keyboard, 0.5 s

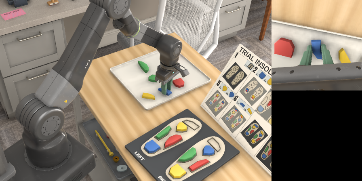R 139 1080 1181, 0 100 0, -66 0 -75, 23. Base. Camera 1102, 1 68 74, 100 -1 0

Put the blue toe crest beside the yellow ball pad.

> d1 r15 s2 x23
